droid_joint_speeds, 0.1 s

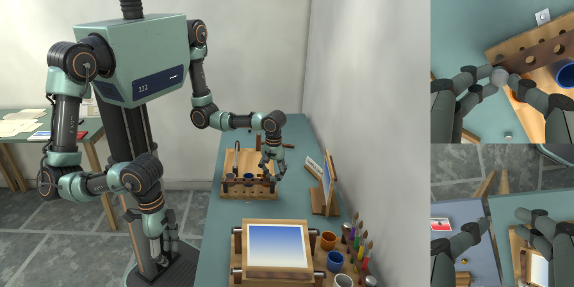R joints -2 26 118 28 -107 -104, 414 -320 192, 11 2 -99, -45 89 -3, 29, tips 0 -24 146, 12 23 146, -12 23 146. L joints 2 -2 100 -2 -102 3, 430 230 98, 0 0 -100, -100 -6 0, 12, tips 0 14 144, 12 -19 147, -12 -12 145. Torso joints 865. Base. Camera 832 -629 767, -54 69 -48, 81 59 -6

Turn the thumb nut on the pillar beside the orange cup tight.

[-0.01, 0.02, 0.00, 0.03, 0.02, 0.01, 0.77, 0.000, 0.000, 0.000, 0.000, 0.000, 0.000, 0.000, 0.000, 0.000, 0.01, 0.01, 0.01, -0.01, -0.03, -0.94, 1.00, 0.000, 0.000, 0.000, 0.000, 0.015, 0.003, 0.000, 0.000, 0.000, 0.000, 0.000, 0.000, 0.00]
